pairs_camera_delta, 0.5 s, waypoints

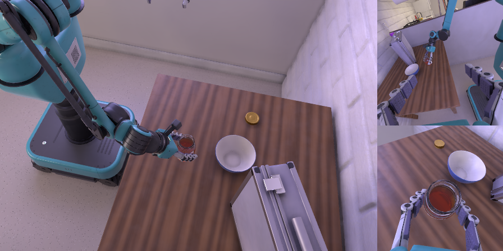R -5 79 1028, 55 15 82, 45 78 -44, 67. L -78 -422 1010, -17 98 -11, -98 -16 9, 116. Camera 1005, 7 -52 -85

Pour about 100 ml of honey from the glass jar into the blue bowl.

R: position x=+102 y=-1 z=-55 rotation rx=-14.1 ry=-0.5 rz=-3.2 grip=-10 | L: position x=+0 y=+0 z=+0
